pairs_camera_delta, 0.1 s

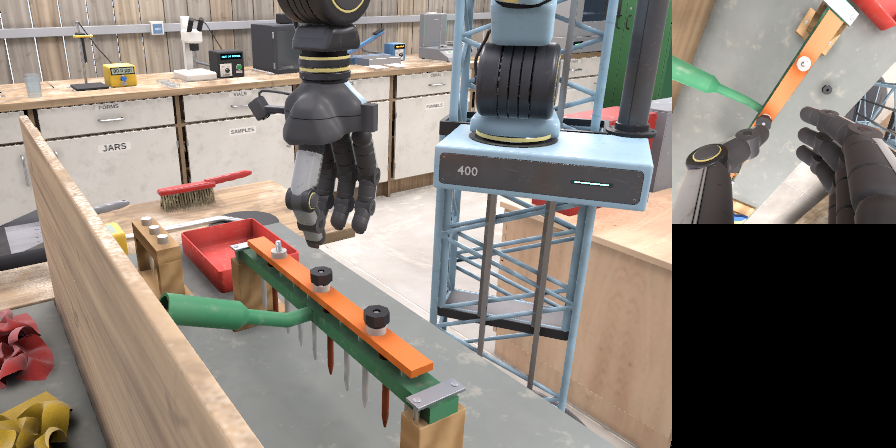R -10 -5 762, 1 93 37, 45 -33 83, 38, tips 0 -32 176, 30 29 178, 0 29 178, -30 30 178. Camera 495, -1 -93 -36

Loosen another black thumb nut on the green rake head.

position x=-2 y=+5 z=-8 rotation rx=-0.4 ry=+6.1 rz=+2.3 grip=-1 thumb thumb_x=+0 thumb_y=+0 thumb_z=+0 index index_x=+0 index_y=+0 index_z=+0 middle middle_x=+0 middle_y=+0 middle_z=+0 ring ring_x=+0 ring_y=+0 ring_z=+0
